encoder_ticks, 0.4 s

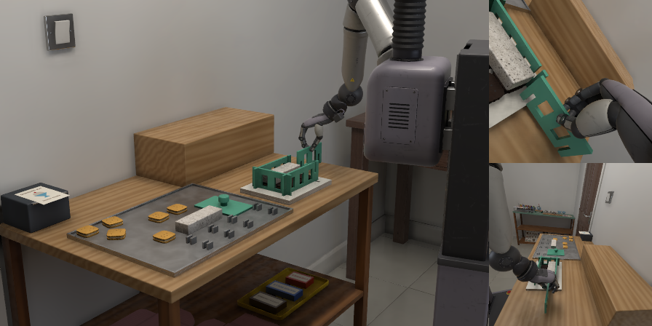R joints 147 29 -43 124 115 -38 -157, 375 -387 880, 9 3 -100, 100 -4 8, 0, tips 14 34 103, 18 49 105, 5 46 103, -10 59 103. Torso joints 767. Base. Camera -174 1415 1421, 37 -88 -30, -92 -38 -1
3722,2382,1563,3456,3355,1620,264,0,14,34,103,18,49,105,5,46,103,-10,59,103,767,0,0,2048

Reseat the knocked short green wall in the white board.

3693,2346,1582,3474,3398,1596,261,0,14,56,92,17,39,101,4,36,98,-10,59,103,766,0,0,2048
